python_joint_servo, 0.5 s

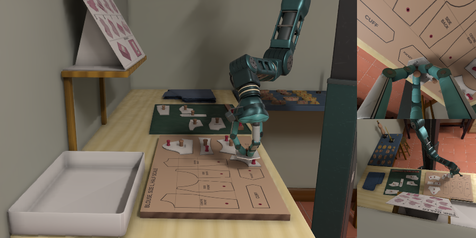R joints -86 26 73 30 -73 129, 61 490 83, 0 -1 -100, 70 -71 1, 8, tips 0 -11 152, 12 7 152, -11 6 152. Torso joints 766. Base. Camera -304 1450 455, 52 -81 -27, -84 -54 0
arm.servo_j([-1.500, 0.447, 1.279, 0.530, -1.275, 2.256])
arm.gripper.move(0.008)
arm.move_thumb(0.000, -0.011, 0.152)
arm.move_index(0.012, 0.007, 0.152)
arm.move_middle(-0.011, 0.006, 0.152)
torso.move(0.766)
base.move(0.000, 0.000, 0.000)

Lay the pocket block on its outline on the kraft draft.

arm.servo_j([-1.547, 0.524, 1.091, 0.553, -1.174, 2.179])
arm.gripper.move(0.000)
arm.move_thumb(0.000, -0.004, 0.148)
arm.move_index(0.001, 0.000, 0.146)
arm.move_middle(0.000, 0.000, 0.145)
